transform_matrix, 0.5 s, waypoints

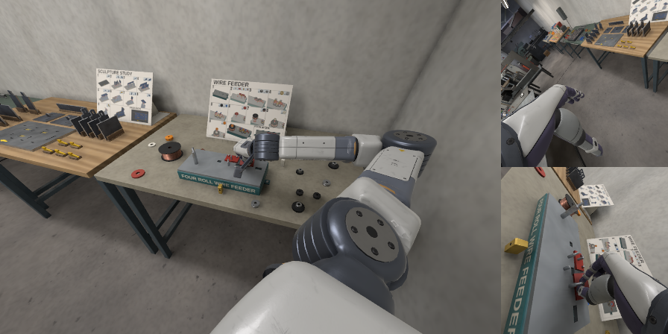R 437 -512 77, 15 -41 -90, 97 -13 22, 0, tips 15 37 124, 16 54 125, 7 44 72, -10 40 64, -21 39 57. L 515 366 574, 0 0 -100, -100 0 0, 96, tips 15 12 123, 21 -106 124, 4 -106 125, -13 -107 122, -28 -104 102. Base. Head -55 40. Camera 100 -70 509, 45 -63 -64, -81 -58 0
right matrix: 0.206 0.967 0.152 0.437 0.903 -0.128 -0.410 -0.512 -0.377 0.221 -0.899 0.077; gripper: 0.000; thumb: 0.015 0.037 0.124; index: 0.016 0.054 0.125; middle: 0.007 0.044 0.072; ring: -0.010 0.040 0.064; little: -0.021 0.039 0.057
left matrix: 0.000 -1.000 0.000 0.515 -1.000 0.000 0.000 0.366 0.000 0.000 -1.000 0.574; gripper: 0.096; thumb: 0.015 0.012 0.123; index: 0.021 -0.106 0.124; middle: 0.004 -0.106 0.125; ring: -0.013 -0.107 0.122; little: -0.028 -0.104 0.102
base: 0.000 0.000 0.000
head: -0.951 0.691

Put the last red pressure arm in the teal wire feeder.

right matrix: 0.205 0.967 0.150 0.436 0.907 -0.130 -0.401 -0.512 -0.368 0.218 -0.904 0.084; thumb: 0.016 0.048 0.120; index: 0.018 0.043 0.121; middle: 0.007 0.044 0.067; ring: -0.009 0.040 0.058; little: -0.021 0.040 0.054
left matrix: 0.001 -1.000 0.000 0.515 -1.000 -0.001 0.000 0.366 0.000 0.000 -1.000 0.574
head: -0.938 0.681
